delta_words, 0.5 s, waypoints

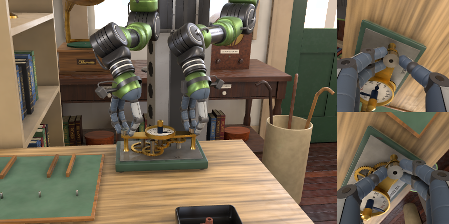R -103 347 882, -1 100 2, -70 -2 71, 17, tips 0 -16 145, 12 19 147, -12 17 147. L 77 347 902, 0 100 1, 41 1 -91, 16, tips 0 16 145, 12 -17 147, -12 -17 147. Base. Camera 441, 1 32 95, 100 -2 0

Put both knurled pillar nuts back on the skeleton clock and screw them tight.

R left 1 up 1 near 1 tipnear 1 cw 41 open 2t500498500i500501500m500502500 L left 1 up 2 near 1 tipnear 1 cw 41 open 2t500501500i500498500m500498500 B500500500
